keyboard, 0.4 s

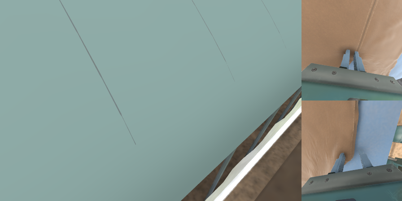R 83 1036 1367, 0 100 0, -74 0 67, 43. L 336 1046 1328, -26 94 -23, -73 -34 -59, 13. Base. Camera 1065, 1 66 75, 100 -2 0

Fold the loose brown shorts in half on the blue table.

R> a1 f12 e3
